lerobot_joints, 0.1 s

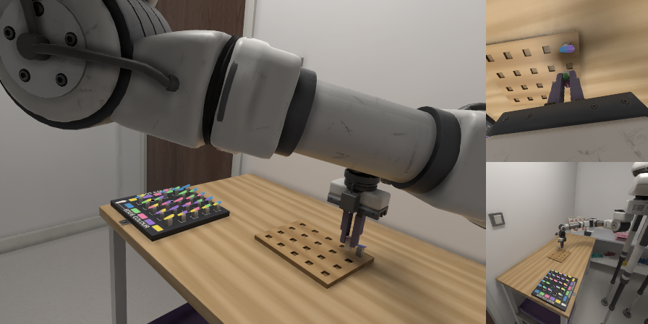R joints 50 80 -96 100 -102 86 48, 746 12 63, 0 -1 -100, 6 -100 1, 12. Torso joints 687. Base. Camera 163 -272 382, 64 72 -27, 76 -64 9
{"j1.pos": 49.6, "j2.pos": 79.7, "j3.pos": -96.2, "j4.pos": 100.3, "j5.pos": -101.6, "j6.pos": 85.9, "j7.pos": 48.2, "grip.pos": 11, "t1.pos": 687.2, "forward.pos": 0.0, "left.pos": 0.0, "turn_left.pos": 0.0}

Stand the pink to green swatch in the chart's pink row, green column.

{"j1.pos": 47.2, "j2.pos": 80.7, "j3.pos": -95.3, "j4.pos": 103.7, "j5.pos": -100.7, "j6.pos": 87.2, "j7.pos": 37.2, "grip.pos": 8, "t1.pos": 688.7, "forward.pos": -0.1, "left.pos": -0.2, "turn_left.pos": 0.0}
